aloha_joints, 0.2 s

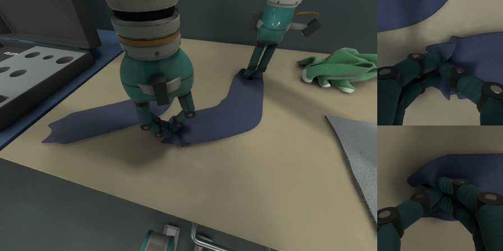R joints 79 27 -68 63 75 -83 -126, 548 -69 170, 1 0 -100, -100 6 -1, 0, tips 0 -7 146, 12 4 147, -12 3 147. L joints 62 43 -68 124 -116 93 27, 310 93 168, 0 0 -100, 46 -89 0, 0, tips 0 7 145, 12 -6 146, -12 -5 146. Torso joints 478. Base. Head 15 54. Camera 178 19 374, 57 15 -81, 26 -97 0
[1.081, 0.756, -1.191, 2.170, -2.032, 1.629, 0.477, 0.00, 0.000, 0.007, 0.145, 0.012, -0.006, 0.146, -0.012, -0.005, 0.146, 1.379, 0.474, -1.194, 1.107, 1.306, -1.447, -2.194, 0.00, 0.000, -0.007, 0.146, 0.012, 0.004, 0.147, -0.012, 0.003, 0.147, 0.478, 0.000, 0.000, 0.000, 0.261, 0.941]

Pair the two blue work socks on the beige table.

[1.080, 0.761, -1.192, 2.174, -2.030, 1.632, 0.478, 0.00, 0.000, -0.015, 0.133, 0.012, 0.012, 0.138, -0.012, 0.013, 0.138, 1.385, 0.476, -1.191, 1.116, 1.309, -1.455, -2.187, 0.00, 0.000, 0.016, 0.133, 0.012, -0.014, 0.138, -0.012, -0.015, 0.138, 0.478, 0.000, 0.000, 0.000, 0.261, 0.940]
